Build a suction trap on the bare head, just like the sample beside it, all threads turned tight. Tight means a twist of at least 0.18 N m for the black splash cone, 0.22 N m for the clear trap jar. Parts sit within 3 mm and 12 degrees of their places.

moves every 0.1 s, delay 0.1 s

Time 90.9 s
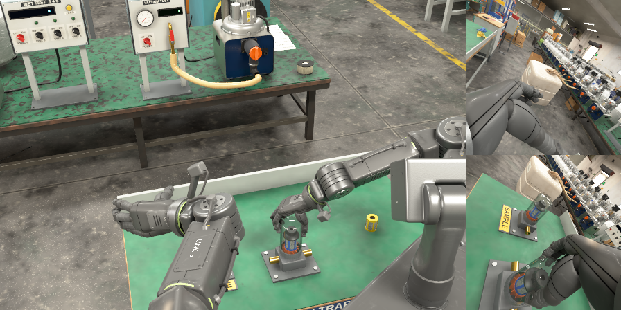C535 R528733503499600502407498536049t511505605i518566605m503567605r490564602l477564592e623674509 L455653440472534590594492533081t513510603i518411604m503411605r489410602l476412586e483633335

R499501502500561500500e451486502
R499500502501565500500e436466494
R500501502501566500500e427448482
R501501502501566500500t503529496e423438468
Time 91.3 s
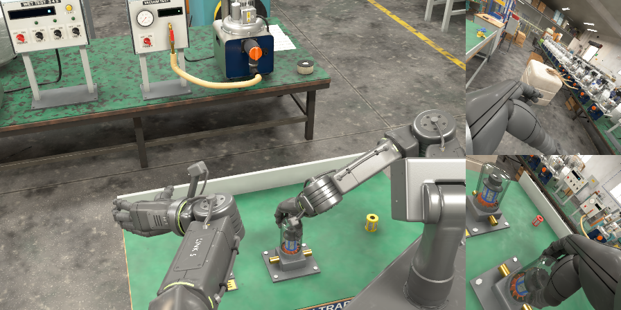C535 R528733504500600502451499587049t510505604i518566605m503568605r490565602l476562592e610669510 L455653440472534589594492533081t513510603i518411604m503411605r489410602l476412586e483633335

R502500503501567499500e424441457
R503500503501567499500e430452453
R504500502501567499500e437467453
R503500501501563500500t503529496m500484496e447479458
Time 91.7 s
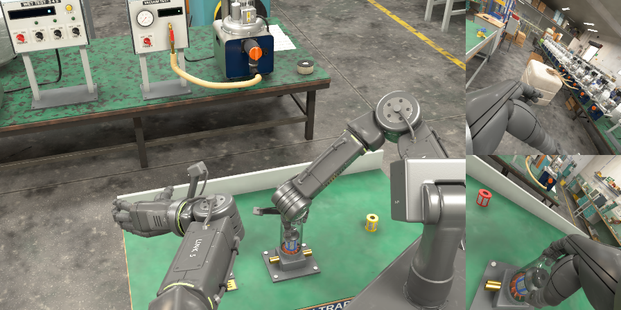C535 R529733505502600501536498593049t512505605i519566605m504568605r490564602l476562592e580647496 L455653440472534589594492533081t513510603i518411604m503411605r489410602l476412586e483633335

R502500500501545500500e464489470
R501500499500524500500
hold
hold
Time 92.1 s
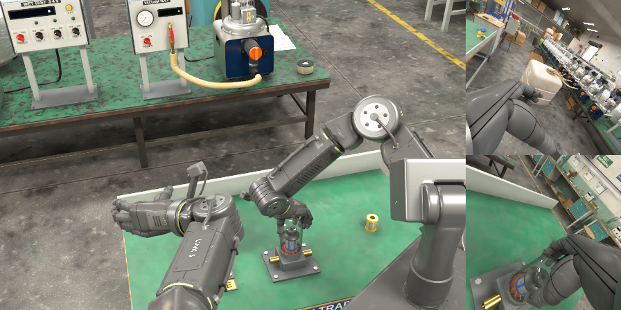C535 R529733505503600501569497572049t513505605i519566605m503568605r490564602l476562592e571644489 L455653440472534590594492533081t513510603i518411604m503411605r489410602l476412586e483633335

hold
hold
R501499499500500500500
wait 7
R500500499500499500500t501521498i499491499m501489498r500497500
R500500499500498500500t500506500i500497500m500497500r500499500
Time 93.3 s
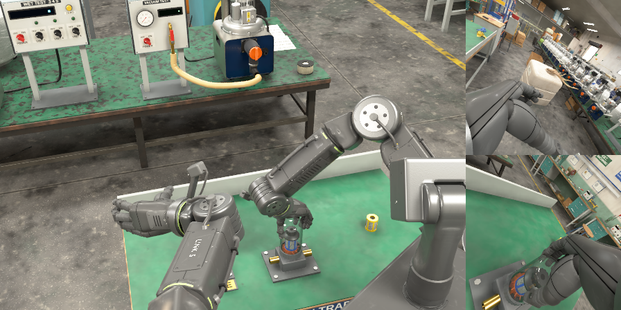C535 R529733505503600501569497572049t513505605i519566605m503568605r490564602l476562592e571644488 L455653440472534590594492533081t513510603i518411604m503411605r489410602l476412586e483633335

R500500499500496500500t500499500i500501500m500501500r500501500l500501500
R500500499500491501500t500499500i500501500m500501500r500502500l500502500
R500500498500473501500t500498500i500501500m500501500r500502500l500503500
R500500497499454501500t499498500i500502500m500502500r500503500l500503500
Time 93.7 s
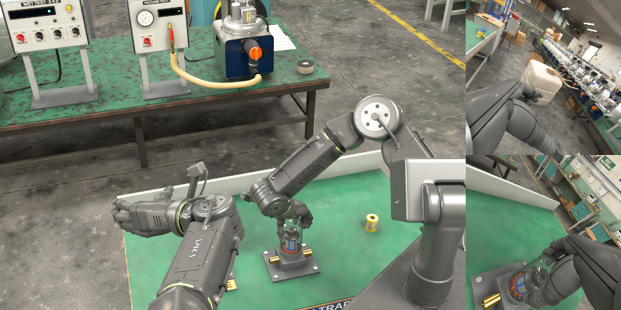C535 R529733505503600501564498577053t514503605i519568606m503570606r489566602l476564592e571644488 L455653440472534590594492533081t513510603i518411604m503411605r489410602l476412586e483633335

R500500496499440501500t499494500i500508500m500508500r500508500l500508500
R501500495499435501500t499496500i500509500r500511500l500513499e549502526
R502500495498434501500t500499500i499506500l500512498e564524542
R502500495498434501500t500502500m501501500e577545551
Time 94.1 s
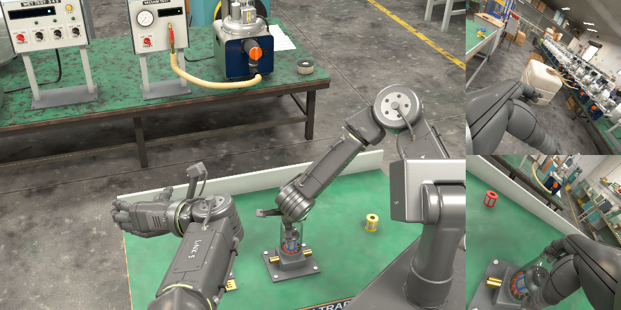C535 R528734504502600501491500600066t513499605i518577606m503578606r489576602l476578591e587643496 L455653439472534590594492533081t513510603i518411604m503411605r489410602l476412586e483633334

R502500497498434501500e583560547
R503500499499434502500e582566535
R504499499500434502500e573565522
R505499500500434502500e559554511
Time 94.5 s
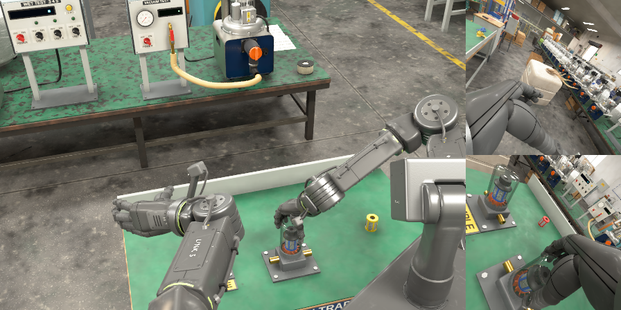C535 R529734502502600499423502564064t513500605i518577606m503577606r489578602l477577591e614663508 L455653440472534590594492533081t513510603i518411604m503411605r489410602l476412586e483633335

R505500500500436501500e539535504
R503500502500438502500e523524502
R502499502500439502500
R502499502499438502500
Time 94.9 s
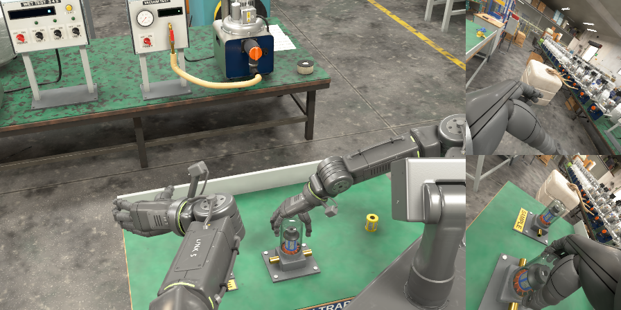C535 R530734502502600500400502503064t513501605i518577606m503577606r489578602l477577591e624672509 L455653440472534590594492533081t513510603i518411604m503411605r489410602l476412586e483633335

R502499501499436501500
R502499500498435501500
R501498499498449502500
R500498498498470502500
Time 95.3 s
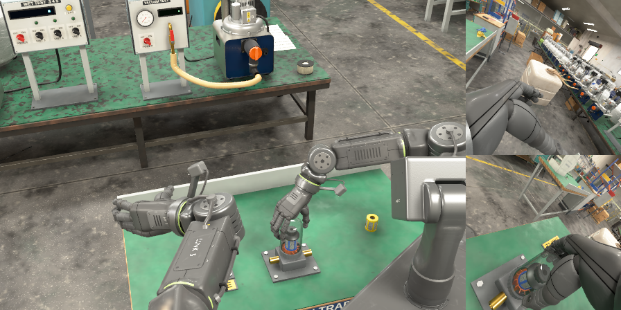C535 R531734503501600500429501429064t513501605i518577606m503577606r489578602l477577591e617679511 L455653440472534589594492533081t513510603i518411604m503411605r489410602l476412586e483633335

hold
hold
hold
hold
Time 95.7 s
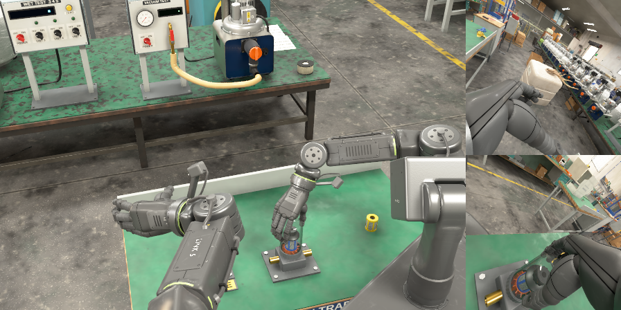C535 R531734503500600500437500422064t513501605i518577606m503577606r489578602l477577591e616680512 L455653440472534590594492533081t513510603i518411604m503411605r489410602l476412586e483633335

hold
hold
R501500500
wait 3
Rt500503500i500498500m500497500r500497500l500496501
Rt500504500i500497500m500496500r500496500l500495501
R501499499500501500500t500504500i500497500m500495500r500495500l500495500
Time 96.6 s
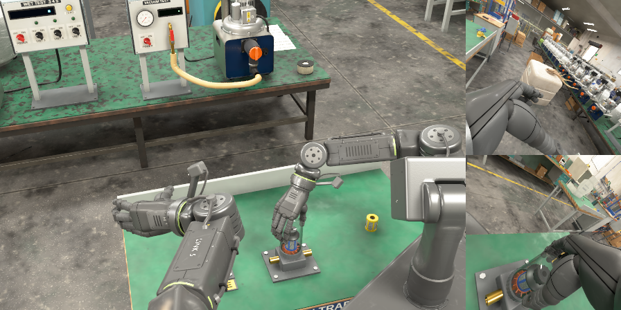C535 R531734503500600500437500423061t513502605i518576606m504576606r489576602l477574592e615680512 L455653440472534590594492533081t513510603i518411604m503411605r489410602l476412586e483633335

R501499499500503500500t500504500i500496500m500495500r500495500l500499499
R500499499500508500500t500504500m500495500r500495500l499501499
R500500499501515500500t500504500i500496500m500500499r500495500l499502498
R500500499501532500500t499500500i500496500r500495500
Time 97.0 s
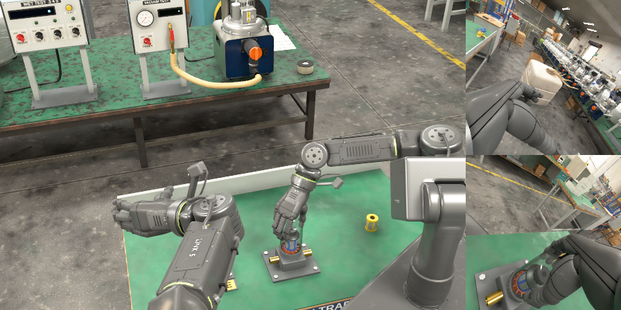C535 R531734503500600500433500426053t513506605i518572606m504572606r490570602l478568593e617680511 L455653440472534590594492533081t513510603i518411604m503411605r489410602l476412586e483633335

R500500499501548500500i500501500m500499500r500498500e524488495
R499499498500558500500t501510500i499496500m500495500l500499499
R499499498499560501500t502522497i499489499m500492499r500497499
R498500498499561501500t502529494i499484498m500490498r500496499e507491497
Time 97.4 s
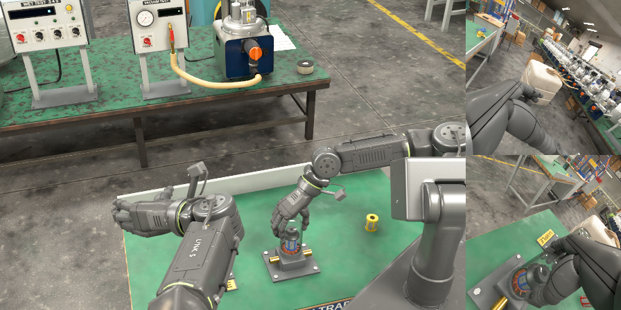C535 R530734503502600501404502472052t513508605i518572606m504573606r489568602l477569591e625675509 L455653440472534590594492533081t513510603i518411604m503411605r489410602l476412586e483633335

R498499499500561501500r500495499
R497499499501563501500t502528494i500483498m500488498l500498500
R497499500501565502500m500487498
R497499501501566502500e454484502
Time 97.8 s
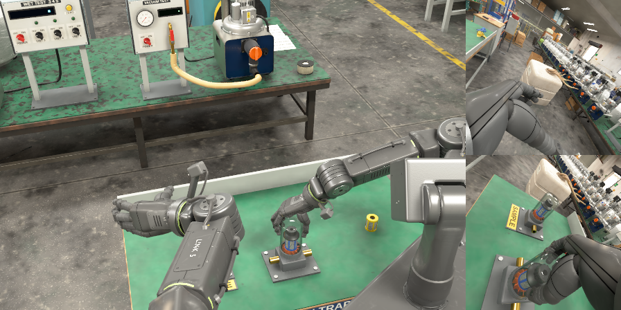C535 R530735503502600499409502542050t513510605i518571605m503573605r489567602l477567591e621674510 L455653440472534590594492533081t513510603i518411604m503411605r489410602l476412586e483633335

R497499501501567501500e441468497
R498499501501567500500e429452486
R499499502502566499500e424446475
R500499503502566499500e425446465
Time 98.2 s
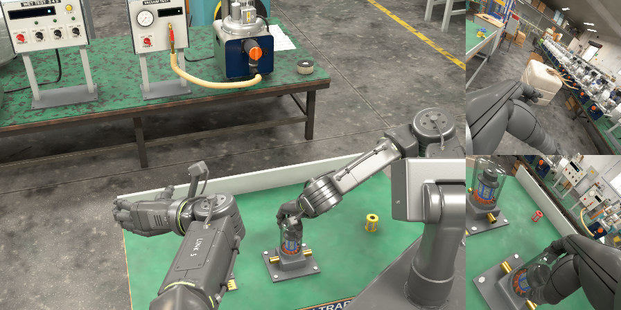C535 R529735503500600497466502594049t512509605i518571605m503572605r489567602l477567591e600661507 L455653440472534589594492533081t513510603i518411604m503411605r489410602l476412586e483633335

R501499503502567499500e429454459
R501499503502567499500e436464456
R502499503502566499500e443475457
R502498502501551499500e459486468
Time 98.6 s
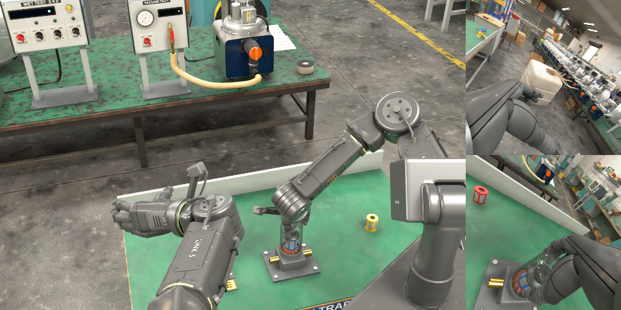C535 R529735504499600499533502595049t513509605i518570605m503572605r489566602l477567591e582649498 L455653440472534589594492533081t513510603i518411604m503411605r489410602l476412586e483633335

R501498501501530499500t501530493i499485498m501489498r501496500
hold
hold
hold
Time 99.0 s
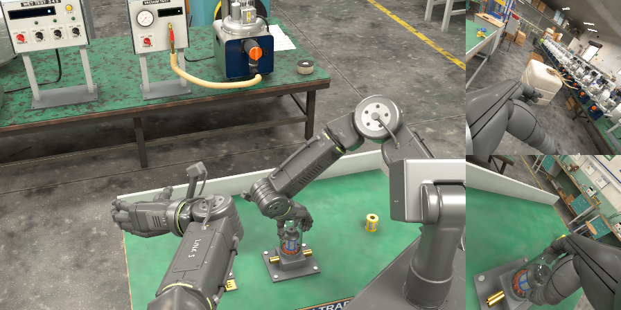C535 R529735505500600500571500571049t511509605i518570605m504572605r489567602l477567591e572646490 L455653440472534590594492533081t513510603i518411604m503411605r489410602l476412586e483633335

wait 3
R502498500
hold
hold
R502498500500499500500t502520497i499490499m500493499r501497500e499497497
R502498500500498500500t500505500i500498500m500498500r500499500e498495494
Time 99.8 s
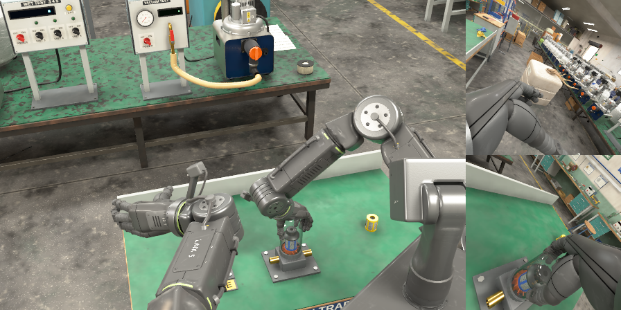C535 R529735505500600500571500571050t512508604i518570605m504572605r489567602l477567591e572645490 L455653440472534590594492533081t513510603i518411604m503411605r489410602l476412586e483633335

R502498500500496500500t500499500i500501500m500501500r500501500l500501500
R501498500501490500500t500499500i500502500m500502500r500502500l500502500
R501498499501471500500t499499500i500502500m500502500r500503500l500503500
R501499498500450500500t499499500i500503500m500503500r500503500l500503500
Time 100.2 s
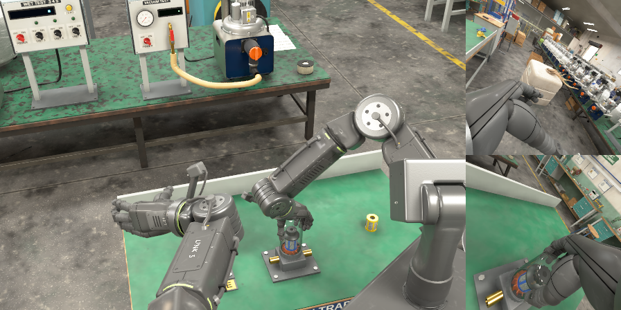C535 R529734505500600500565500576054t512506605i518572605m504573605r489568602l477568591e572644489 L455653440472534590594492533081t513510603i518411604m503411605r489410602l476412586e483633335

R501500497499435500500t499493500i500506500m500507500r500509500l500508500e539494517
R501500496499428500500t500493500m500505500r500509500l500508499e558513537
R501500495499426500500t501496500m500502500e575538551
R502500495500426501500t501500500i499501500m500499500l500503499e588560554
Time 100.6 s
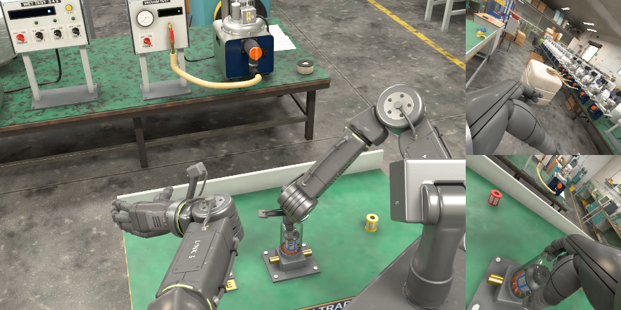C535 R529734503501600499485502599067t512499605i518578605m504579605r489578603l477576591e590645498 L455653440472534590594492533081t513510603i518411604m503411605r489410602l476412586e483633335

R503499497500427502500t501502500e590572543
R504498499500427502500e584571528
R505498501501430502500e566551512
R505499501500433502500e544528502
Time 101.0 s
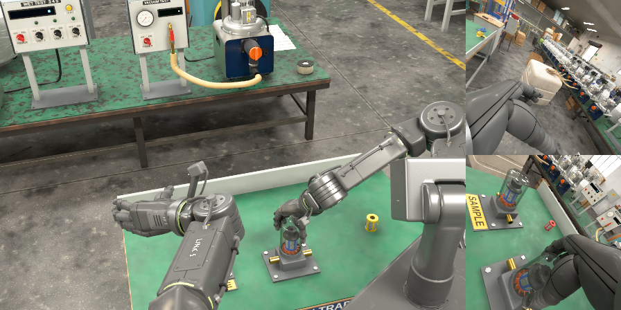C535 R529735502502600499421503561065t513501605i517578605m504578605r489578602l477579590e613663508 L455653440472534590594492533081t513510603i518411604m503411605r489410602l476412586e483633335

R503499501500436503500e527519500
R501498501499439503500e514527503
R502498502499439503500
R503499502499436502500
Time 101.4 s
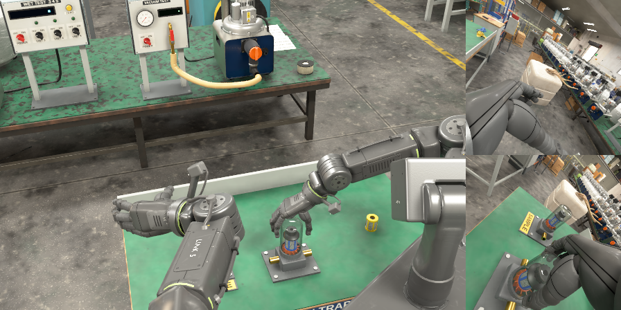C535 R530735503502600501402502482065t513501605i517578605m504578605r489578602l477579590e625675509 L455653440472534590594492533081t513510603i518411604m503411605r489410602l476412586e483633335

R502498501499438502500
R501497499498456502500
R500498498
hold
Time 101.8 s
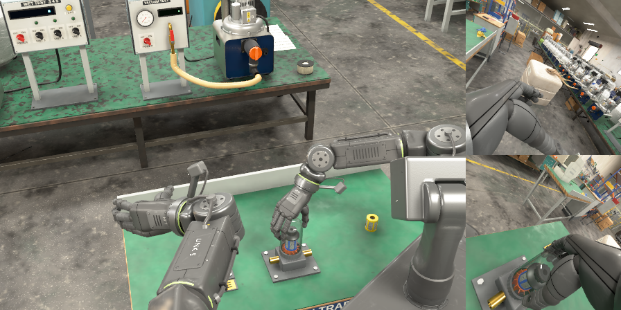C535 R531734503500600500427500432065t513501605i517578605m504578605r489578602l477579590e619680511 L455653440472534589594492533081t513510603i518411604m503411605r489410602l476412586e483633335

hold
hold
hold
hold
hold
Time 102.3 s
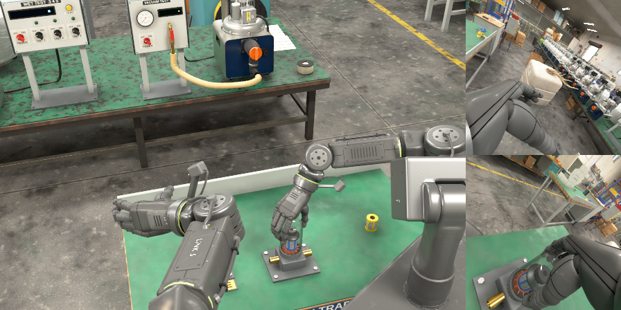C535 R531734503500600500427500431065t513501605i517578605m504578605r489578602l477579590e618680511 L455653440472534590594492533081t513510603i518411604m503411605r489410602l476412586e483633335

R500500499
hold
hold
R500500499
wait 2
Rt500501500m499499500l500499500
R500499499t500504500i500496500m499495500r500496500l500496502
R500499499501501500500t500504500l500497501
R500499499501503500500t500504500i500496500m500495500r500496500l500493501
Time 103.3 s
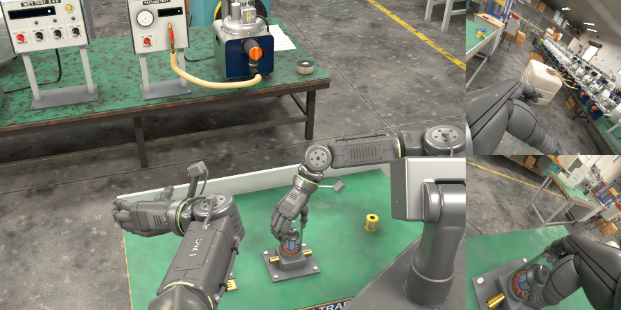C535 R531735503500600500427500431058t513504605i517575605m503574605r489575602l477576591e618680511 L455653440472534590594492533081t513510603i518411604m503411605r489410602l476412586e483633335

R500499499500508500500t500504500i500496500m500495500r500496500l500493501
R501499498500515500500t500504500i500496500m500495500r500496500
R500499498500531500500t500501500i500496500m501500500r500495500l500496500e515492497
R500500499500547500500i500501500m500499500r500495500l500498500
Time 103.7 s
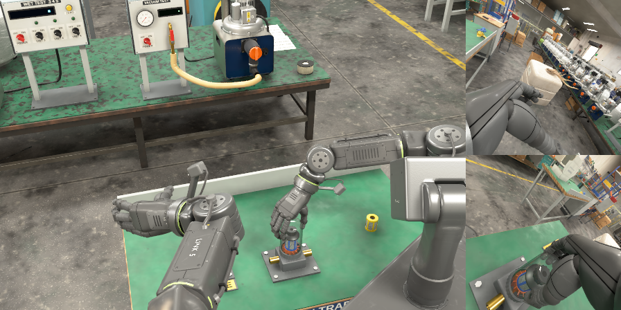C535 R530735503501600500420500441053t513506605i517572605m503572606r489571602l477570592e619680511 L455653440472534590594492533081t513510603i518411604m503411605r489410602l476412586e483633335

R499499499500557500500t501511500i500495500m500496499
R499499498500560501500t501522497i500489499m500493498
R498499498500561501500t502529494i500484498m500490498r500498500e500495499
R497499499500562501500t502527495m500489499r501495499
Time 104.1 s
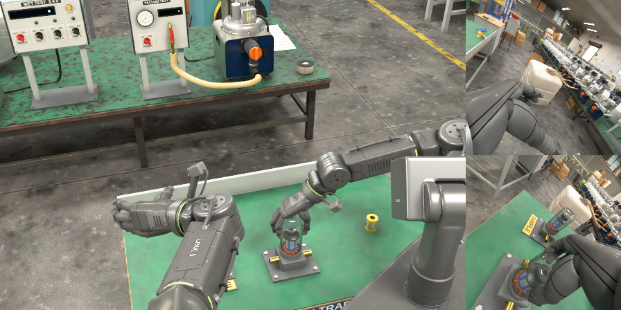C535 R530735503502600500400502501050t512509605i518571605m504573605r489568602l477568592e625675509 L455653440472534590594492533081t513510603i518411604m503411605r489410602l476412586e483632335

R497499500501563501500t503528494i499483498m500487498l500498500
R497499501501564501500e461491504
R497499501501565501500e447477500
R498499501501565501500e436460492
